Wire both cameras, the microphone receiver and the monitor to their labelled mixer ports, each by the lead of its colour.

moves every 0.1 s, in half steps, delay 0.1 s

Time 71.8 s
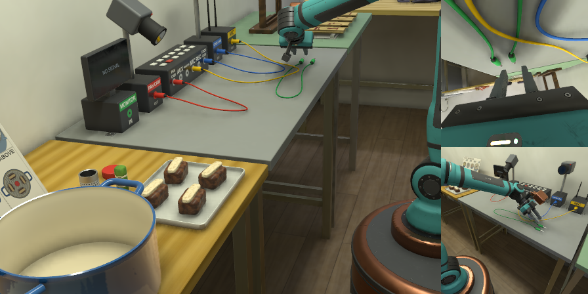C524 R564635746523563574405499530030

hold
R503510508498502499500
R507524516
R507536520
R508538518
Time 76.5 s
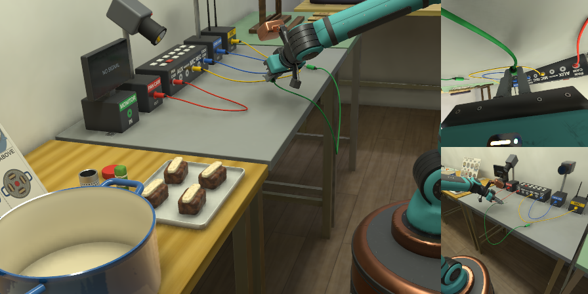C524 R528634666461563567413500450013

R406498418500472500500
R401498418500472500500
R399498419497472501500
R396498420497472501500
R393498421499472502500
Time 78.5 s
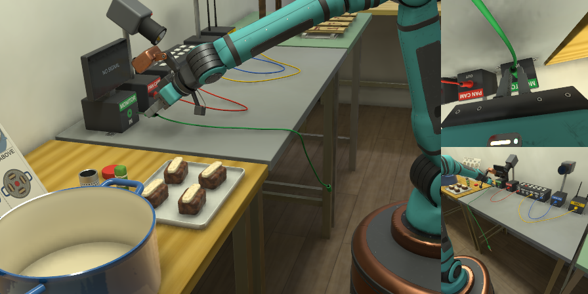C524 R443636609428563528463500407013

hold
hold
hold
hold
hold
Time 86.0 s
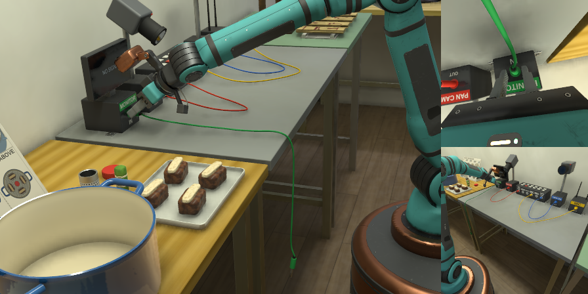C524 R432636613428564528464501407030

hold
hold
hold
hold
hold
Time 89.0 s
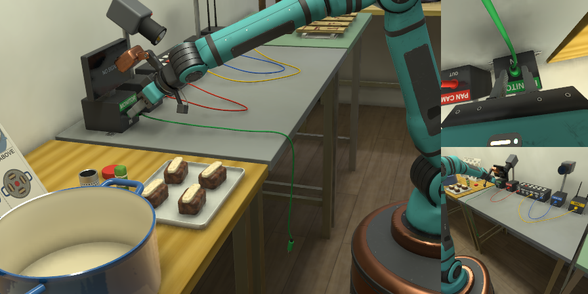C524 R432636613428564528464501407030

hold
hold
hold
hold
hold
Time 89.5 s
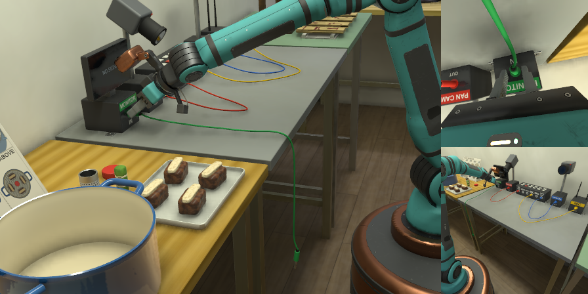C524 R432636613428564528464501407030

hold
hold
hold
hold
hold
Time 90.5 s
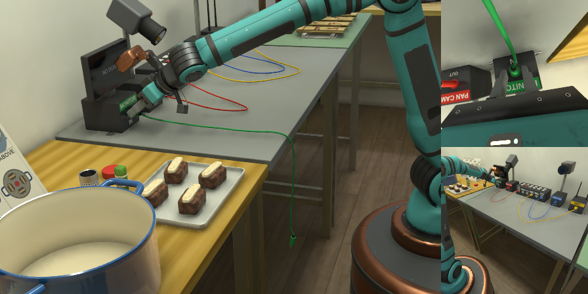C524 R432636613428564528464501407030

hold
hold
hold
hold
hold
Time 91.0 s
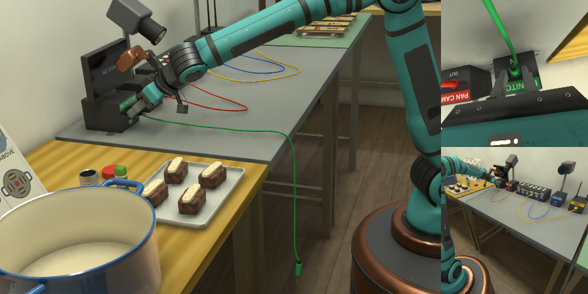C524 R432636613428564528464501407030

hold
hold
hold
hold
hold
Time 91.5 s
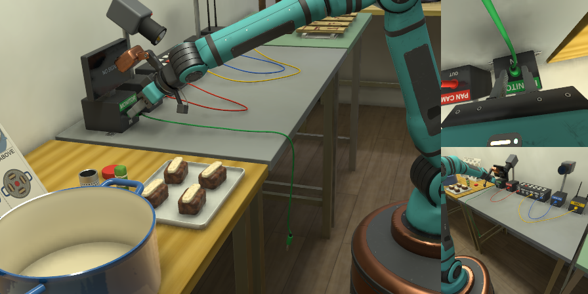C524 R432636613428564528464501407030

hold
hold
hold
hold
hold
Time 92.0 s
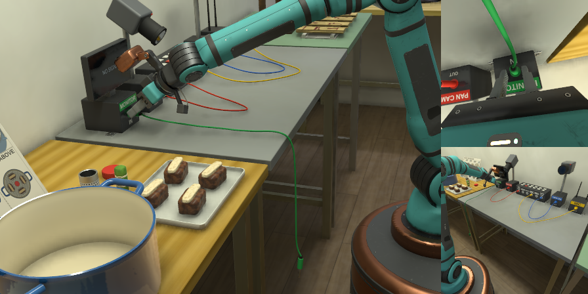C524 R432636613428564528464501407030

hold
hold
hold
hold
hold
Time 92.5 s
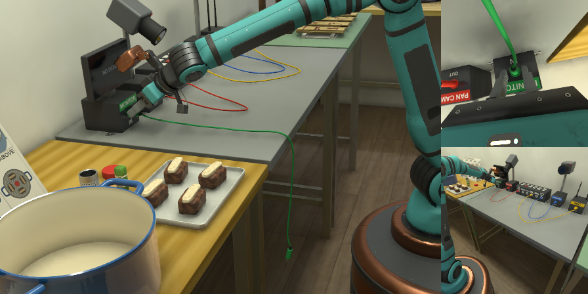C524 R432636613428564528464501407030

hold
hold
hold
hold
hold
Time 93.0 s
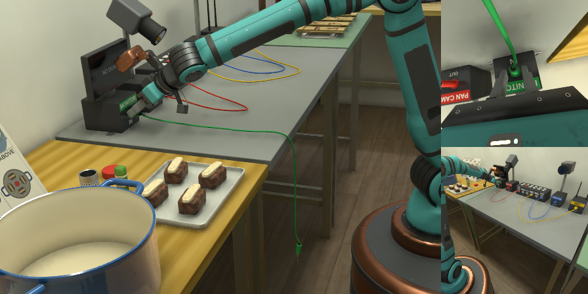C524 R432636613428564528464501407030

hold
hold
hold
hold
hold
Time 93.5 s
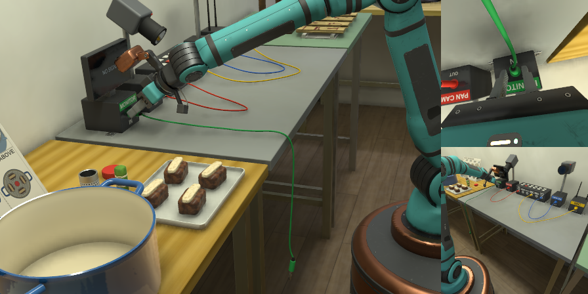C524 R432636613428564528464501407030

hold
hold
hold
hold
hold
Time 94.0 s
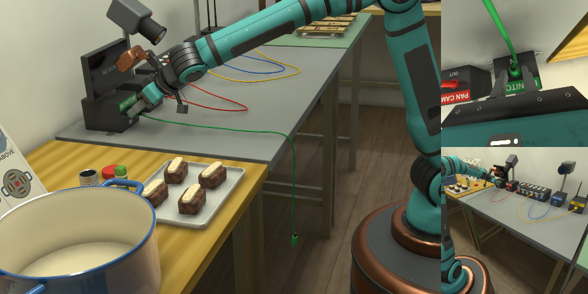C524 R432636613428564528464501407030

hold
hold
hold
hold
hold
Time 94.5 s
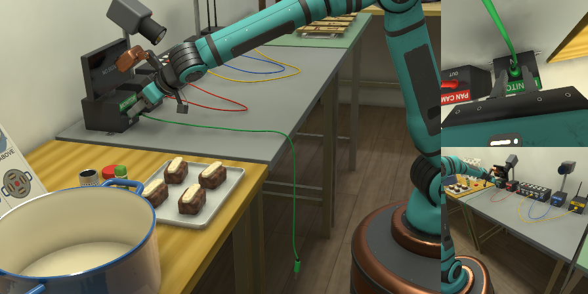C524 R432636613428564528464501407030

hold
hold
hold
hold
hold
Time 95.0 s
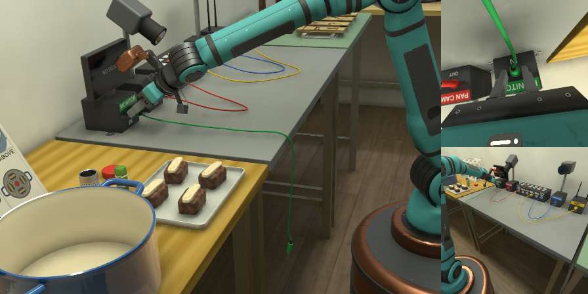C524 R432636613428564528464501407030

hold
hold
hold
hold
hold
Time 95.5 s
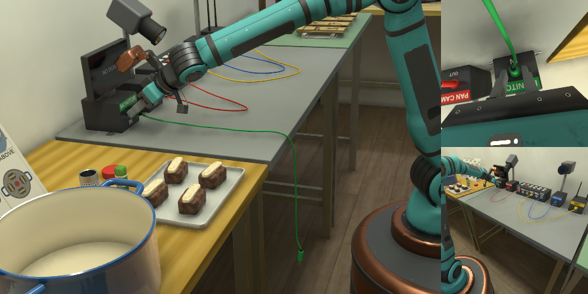C524 R432636613428564528464501407030

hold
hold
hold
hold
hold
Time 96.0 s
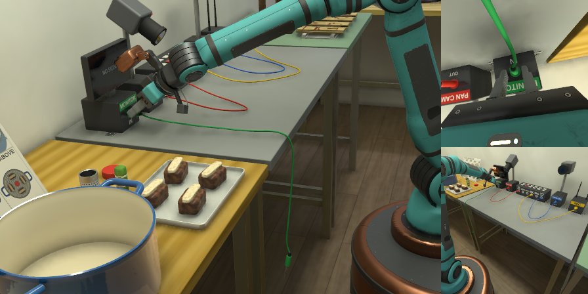C524 R432636613428564528464501407030

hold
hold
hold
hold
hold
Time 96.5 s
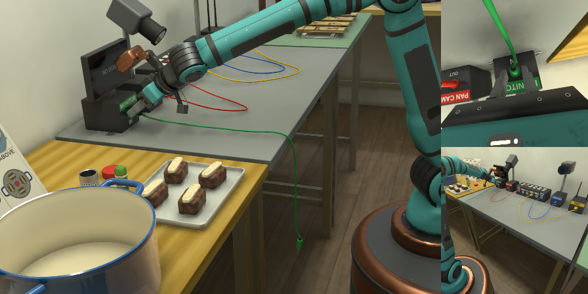C524 R432636613428564528464501407030

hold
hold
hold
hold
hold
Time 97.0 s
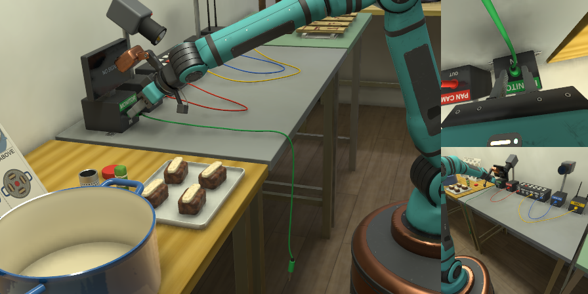C524 R432636613428564528464501407030

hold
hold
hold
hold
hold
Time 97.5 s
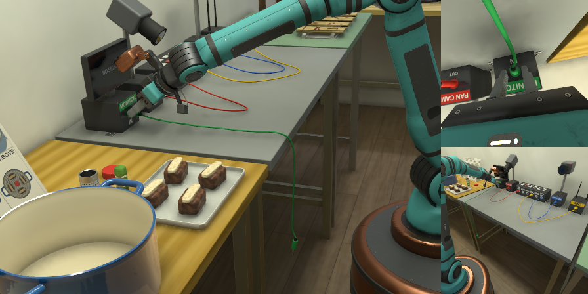C524 R432636613428564528464501407030

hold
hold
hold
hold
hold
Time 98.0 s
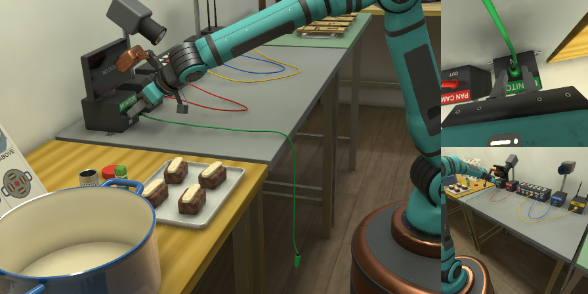C524 R432636613428564528464501407030

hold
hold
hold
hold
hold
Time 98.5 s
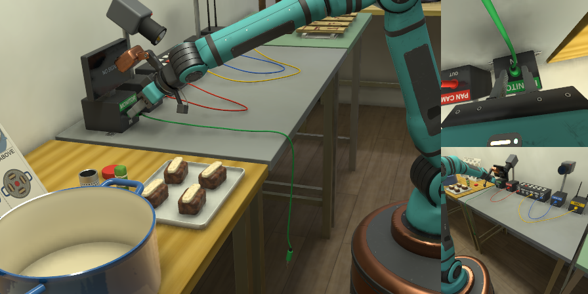C524 R432636613428564528464501407030

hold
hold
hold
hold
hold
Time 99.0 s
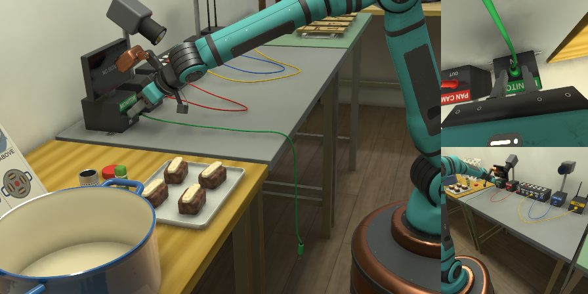C524 R432636613428564528464501407030

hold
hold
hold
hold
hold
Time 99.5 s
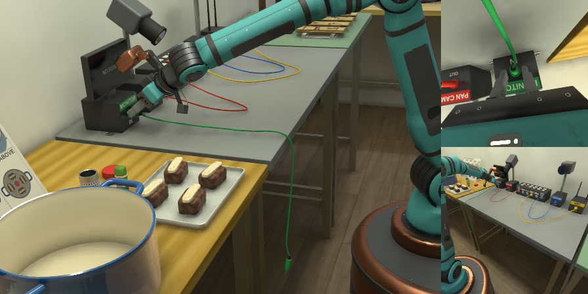C524 R432636613428564528464501407030

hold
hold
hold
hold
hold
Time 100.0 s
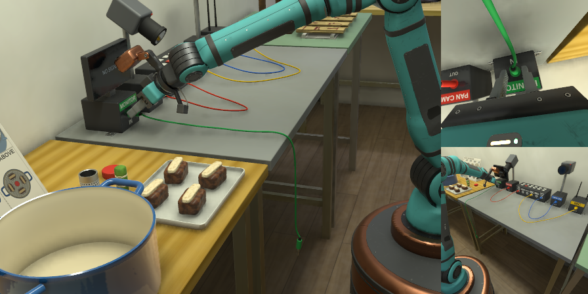C524 R432636613428564528464501407030

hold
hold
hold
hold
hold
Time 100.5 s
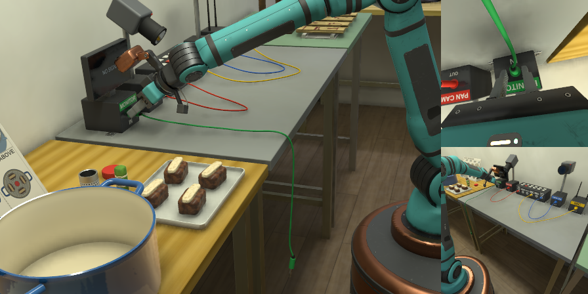C524 R432636613428564528464501407030

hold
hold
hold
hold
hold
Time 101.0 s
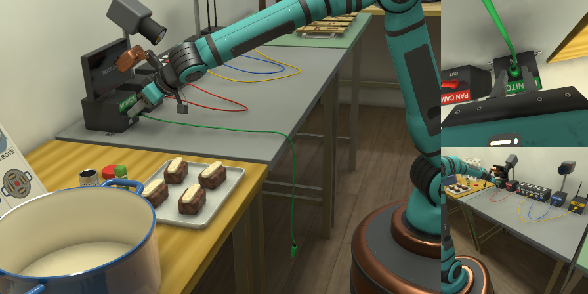C524 R432636613428564528464501407030

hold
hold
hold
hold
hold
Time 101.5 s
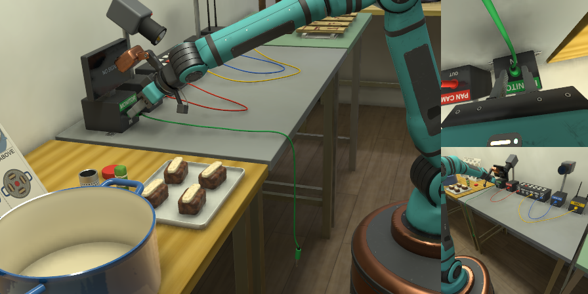C524 R432636613428564528464501407030

R510488497
R517476494500498500500
R537456487498494499500
R560442479497488497500
R585438469497478492500
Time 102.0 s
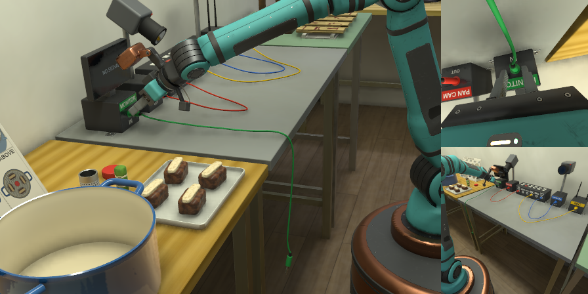C524 R434633612428564527465500406030

R603446461497470490525
R611458458497464486500
R614470457498462484500
R612480456497460481500
R611488458497458480500
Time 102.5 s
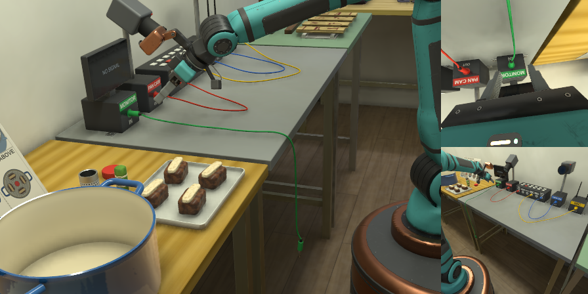C524 R455622604430570511486501401055

R609492459500458478500
R606492460500458478500
R604494459503458477500
R603496461503458477500
R602498461505458476500
